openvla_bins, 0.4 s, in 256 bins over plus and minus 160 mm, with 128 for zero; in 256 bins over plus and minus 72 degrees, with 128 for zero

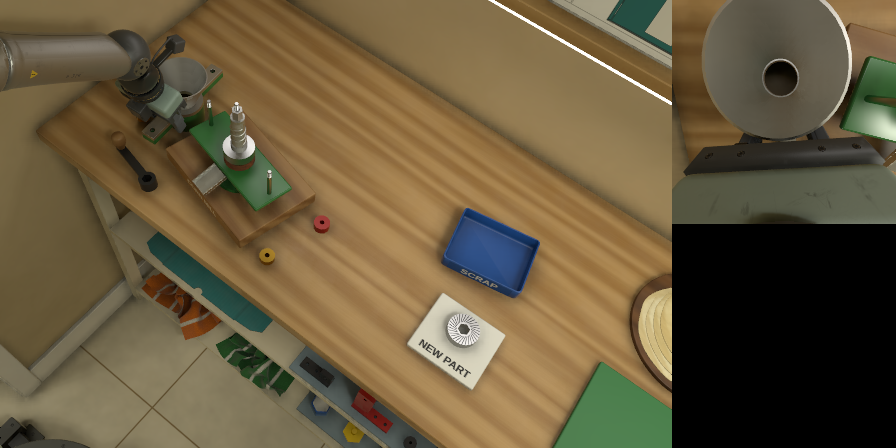R -318 -199 1233, 5 29 96, 84 50 -19, 50. Base. Camera 1052, 10 -48 -87

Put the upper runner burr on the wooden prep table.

127 123 113 128 128 128 115 128 128 128
